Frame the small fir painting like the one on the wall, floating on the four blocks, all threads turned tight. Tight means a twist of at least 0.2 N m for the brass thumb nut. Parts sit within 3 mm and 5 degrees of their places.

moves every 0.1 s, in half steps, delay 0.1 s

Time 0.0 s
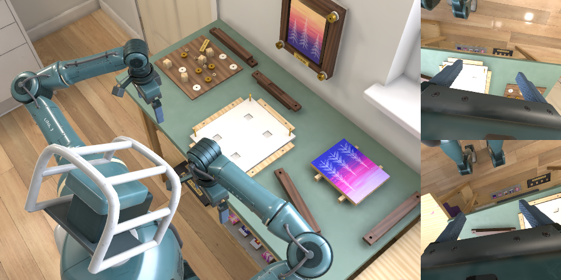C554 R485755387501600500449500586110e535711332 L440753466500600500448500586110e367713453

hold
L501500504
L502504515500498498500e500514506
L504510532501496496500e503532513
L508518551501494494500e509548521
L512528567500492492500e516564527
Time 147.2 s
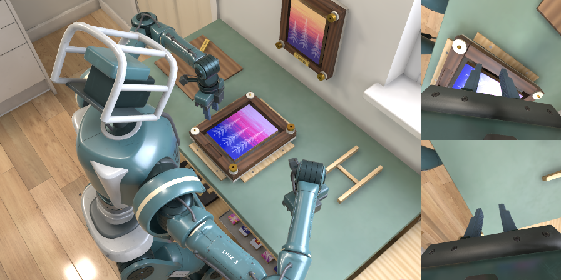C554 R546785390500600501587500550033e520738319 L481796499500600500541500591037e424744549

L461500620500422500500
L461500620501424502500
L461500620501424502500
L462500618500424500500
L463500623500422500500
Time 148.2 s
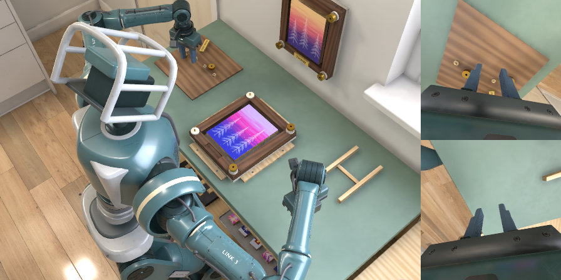C554 R546785390500600501587500550033e520738319 L460796566500600499412501548037e386740547

L473526590502444500500e502498500
L483536560502464500500e506504501
L493546527502484500500e508508502
L500538506502496500500e504506501
Le502502500
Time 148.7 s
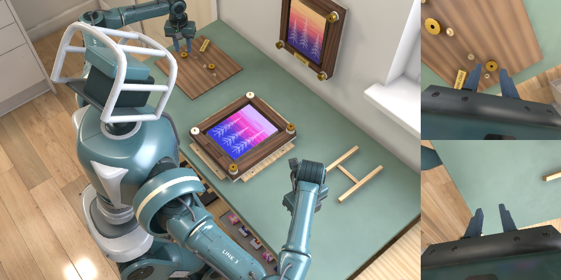C554 R546785390500600500587500550033e520738319 L455805580500600500402500520037e387740548

L500502498
hold
L500500500
L500506500
L498516501
L498524501
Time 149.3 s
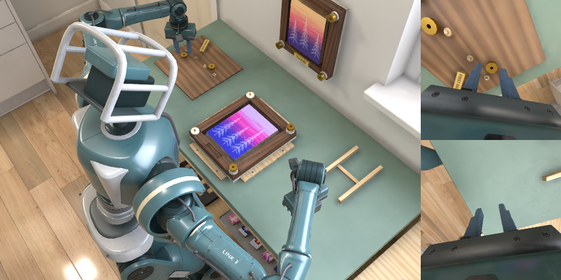C554 R546785390500600500587500550033e520738319 L455806580500600500402500520037e387741548

L500526500
L500518500
L500508500
hold
hold
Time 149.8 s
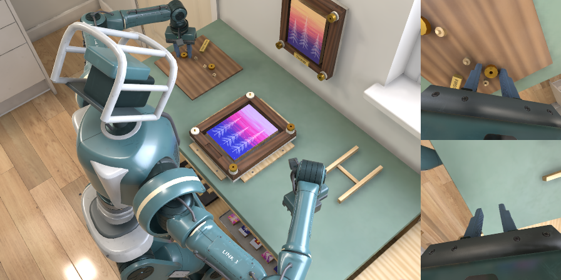C554 R546785390500600500587500550033e520738319 L455811580500600500402500520037e388742548

L500500500498502500478
hold
L500500500500500500500
hold
R498500501500498500500 L500496500
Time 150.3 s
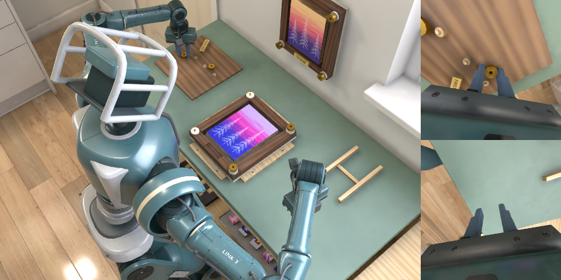C554 R546785390500600500587500550033e520738319 L455811580500600500402500521025e388742548

R489502510500484500500 L500478500
R480504522500464500500 L502458499
R466508535500440500500 L508446492500496500500
R453510546500420500500 L518446480500490500500
R447510553500410500500 L539460458500482502500
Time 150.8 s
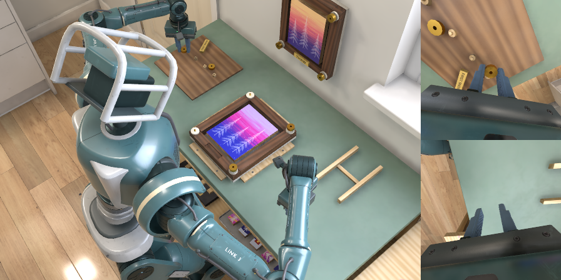C554 R540786396500600500564500576033e522738322 L457801579500600500402500518025e387740548

R445510556502406500500 L563476438500472502500
R444512558502404500500e534506552 L580490421500464502500
R445512556500404500500e536502561 L586496414500460500500
R445510556500404498500 L591500412500458500500
R445510556502404500500 L591502412498458500500e579504506
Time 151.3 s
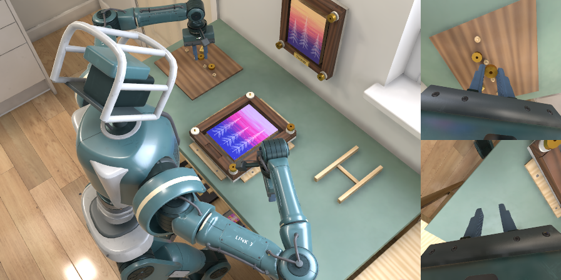C554 R525789412500600500479500598033e531740335 L476797559500600501401500487025e398741550

R445512556502404500500 L589500411498458500500
R445512556502404500500 L589498411500458500500
R445510556500404500500 L591500412500458502500
R445510556500404500500e520502585 L591500412500458502500
R447510555502408500500 L586500414500460500500
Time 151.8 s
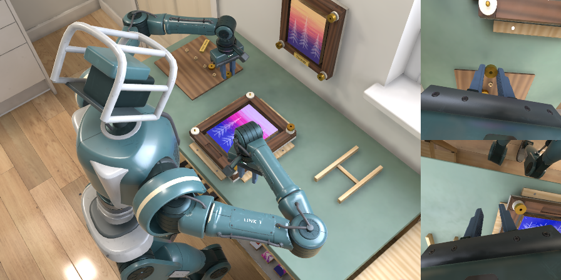C554 R509792427500600500409500542033e539744356 L501797534499600500413499450025e423743549

R452510550502416500500 L578500421500462498500e584500470
R463508538502436500500 L563500438500470498500
R476504523500460500500 L540500463500482500500
R487502511500478500500 L517500482500490500500
L503500495
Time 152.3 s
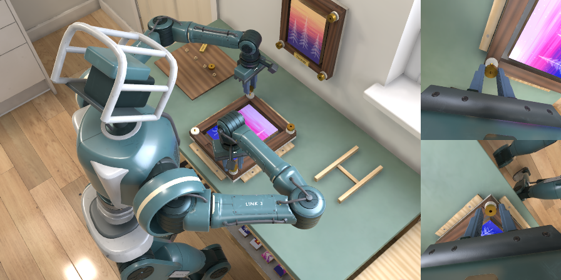C554 R499794438500600500402500482033e541745376 L517797517500600501430500428025e445744541

hold
L500500500
R500500502500498500500
R501502504500488500500 L500506502498490500500
R505506505500476500500 L498510501498480500500
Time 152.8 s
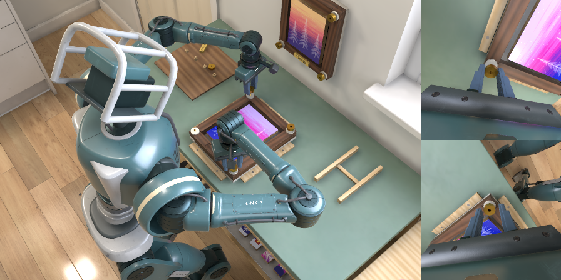C554 R499794438500600500402500479033e541745376 L517797517500600500431500428025e445744541

R504510507500472500500 L498512501500482500500
R502514507500474500500 L500512500500488500500
R501520504502484500500 L500512500
R501522502502494500500 L500510500500498500500
R500514500
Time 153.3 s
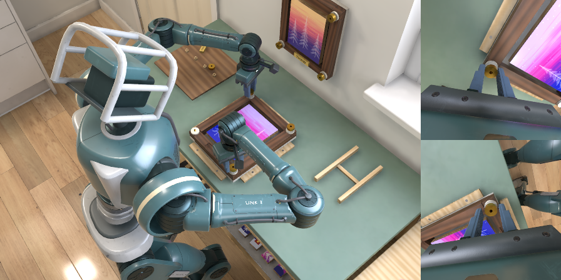C554 R500798440499600500408500460033e541746376 L517800517500600499440500420025e445746541

L500502500
hold
hold
R502500500498550500482 L500502500500550500500
R502500500498600500500 L500502500500600498500e502492500
R500500500500616502500 L500502500500616498500
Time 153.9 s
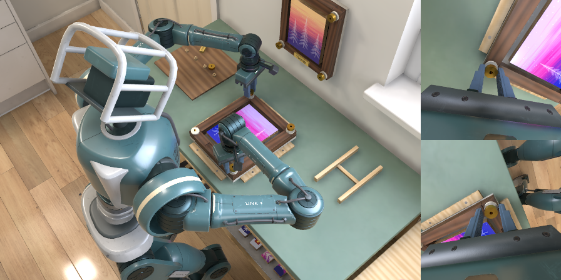C554 R500800440500600500403500474030e541748376 L517800517500600500429500429025e445746541

R502500500500618500500 L500502500500618498500
R502500500498618500500 L500502500499618498500
R502500500500618502500 L500502500499618498500e498496501
R502500500500620502500 L500502500499620498500
R502500500498618501500 L500502500500618498500
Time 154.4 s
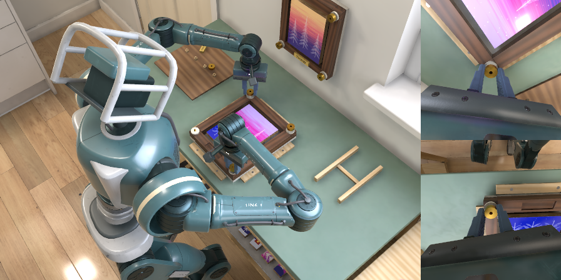C554 R500800440500600500442500582025e540752376 L517800517500600500410500543025e445745541

R502500500498620501500 L500502500499618498500e495492503
R502500500500620500500 L498502500499618498500
R502500500500618500500 L498502500499618498500
R502500500498618501500 L498500500499620498500
R502500500498618501500 L498500500499618498500e495494503
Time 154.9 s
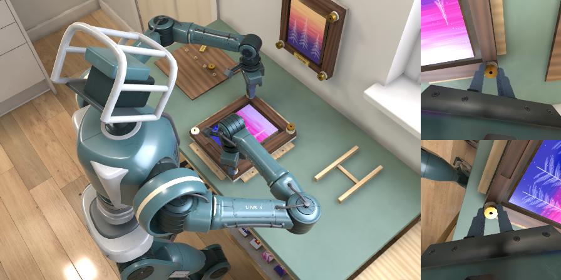C554 R500800440500600501549499587025e539756376 L517800517500600500500500600025e445744541

R502500500498618501500 L498500500499618498500
R502500499498618501500e498506500 L500500500498618500500
R502500499498618501500e505482497 L500500500500618500500
R502500499498618501500 L500500500500618498500
R502500500498618501500 L500500502499616498500e498496501
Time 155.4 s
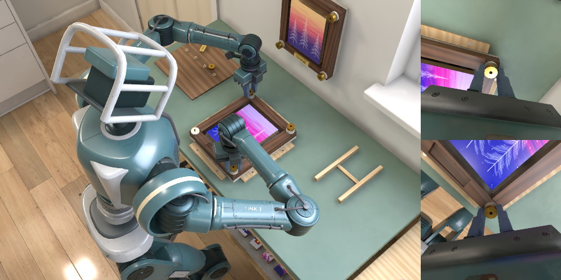C554 R500800440500600501600500505025e539756376 L517800517500600500585500553025e445743541

R500500500498618501500 L500500502499616498500
R500500500500618502500e502494499 L500500502500618498500
R500500500500618502500e504486499 L500500500501618496500e500494502
R500500500500616502500 L500500500499618496500
R500500500500616502500 L500500500499618498500
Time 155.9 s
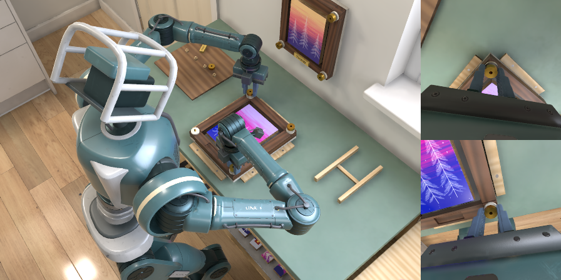C554 R500800440501600500538500407025e539756376 L517801517499600500579501438025e445742541

R500500500500618502500 L500500500499618498500e498496501
R500500500500618502500 L502500500499614498500
R500500502500608502500 L502500500499602498500
R500500502500564502500 L500500500497560497500
R500500502500524502500
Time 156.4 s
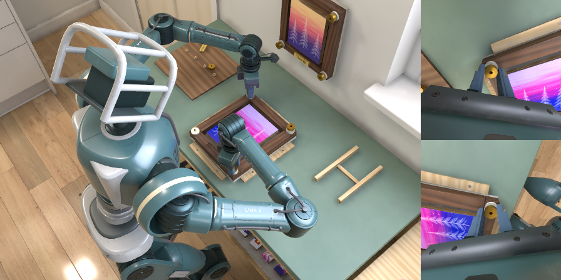C554 R500800440500600500445501417025e538760376 L517801517499600501495501400025e445742541

hold
L500500500498500500500
R500500502500490500510 L500500500498492500510
R500500502500448500507 L500500500500452500507
R500500500500404500500 L500500500500406502500e500496500
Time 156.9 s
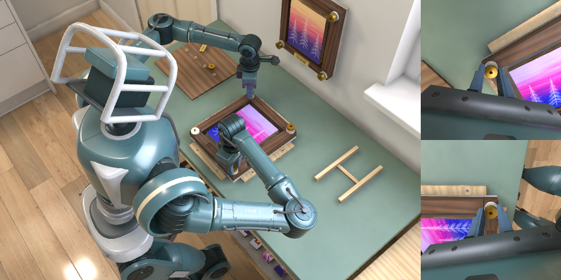C554 R500800440500600501438501422028e538761376 L517801517500600500489500401025e445742541

R500500498500386500500 L500500498498386501500
R500500500500384500500 L502500500500384502500
R500500500502384499500 L500500500500384502500
R500500500502382500500 L500500500500382502500e500500500
R500500500500382500500 L498500500501380502500
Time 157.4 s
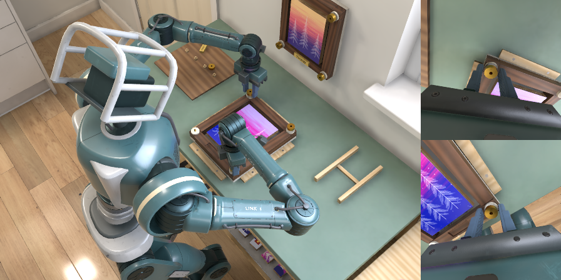C554 R500800440500600500534500406032e539757376 L517800517500600500578500438032e445742541

R500500500500382498500 L500500500501382502500
R498500500502382499500 L500502500500382502500
R500500500502380500500 L500500500500382502500e498498501
R500500500500380500500e507480498 L500500500500382502500
R500500500502384499500 L500498500500382502500
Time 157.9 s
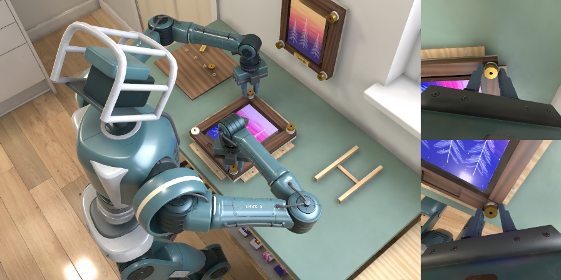C554 R500800440500600500600500491032e540753376 L517801517500600500590500544032e445743541

R500500500502382499500 L500500500501380502500
R500500500500382500500 L500502500501382502500
R500500500500382500500 L500500500500384502500
R500500500502382499500 L500500500500382502500e500500500
R500500500502384499500 L500500500500382502500
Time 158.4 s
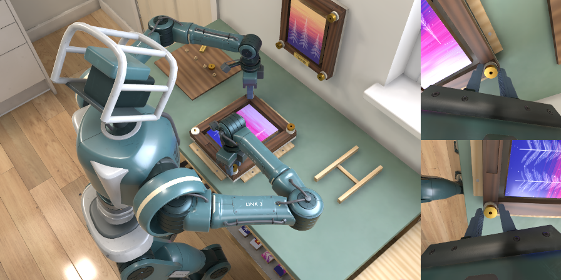C554 R500800440500600500542500591032e541748376 L517801517500600500489500599032e445744541

R500500500500382498500 L500500500501382502500
R500500500500382500500 L500500502501384502500
R500500500500380500500 L500500500500382502500e500500500
R500500500502384500500 L500500498500382502500
R498500500502382500500 L500500500500380500500
